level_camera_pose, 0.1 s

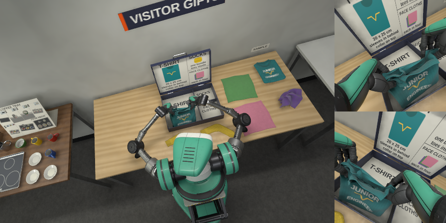R -26 1304 718, -25 95 -18, -28 11 95, 4, tips 16 33 126, 25 52 126, 8 52 127, -12 48 122, -28 49 109. L -164 1302 685, 30 95 -7, 12 -10 -99, 4, tips 15 -33 126, 21 -52 126, 3 -52 126, -13 -48 122, -28 -49 109. Base. Camera 2270, -14 87 47, 99 16 0
R493826430475595482472511595004t500500500i500500500m500500500r500500500l500500500 L459826421530595493512490401004t500500500i500500500m500500500r500500500l500500500 B500500500

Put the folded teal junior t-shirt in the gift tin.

R493829433476595478472515595000t503537483i495483492m497486493l500501500 L458829425530595489511485402000t504461483i498520492m502510495r500501500
